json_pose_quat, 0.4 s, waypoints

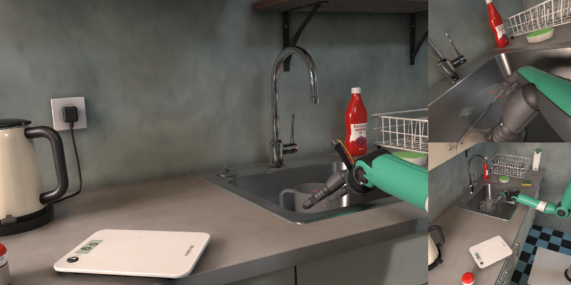R 720 -95 862, 72 32 -62, 41 -91 0, 109, tips 22 -8 153, 30 125 155, 6 117 155. Camera -212 644 1213, 90 -41 -16, -42 -90 -5
{"arm": {"position": [0.720, -0.095, 0.862], "rotation": [0.091, -0.880, -0.188, -0.428], "gripper": 0.109, "thumb": [0.022, -0.008, 0.153], "index": [0.030, 0.125, 0.155], "middle": [0.006, 0.117, 0.155]}}

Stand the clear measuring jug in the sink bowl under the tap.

{"arm": {"position": [0.720, -0.095, 0.861], "rotation": [0.092, -0.880, -0.187, -0.427], "gripper": 0.114, "thumb": [0.023, -0.012, 0.152], "index": [0.030, 0.126, 0.155], "middle": [0.006, 0.120, 0.155]}}
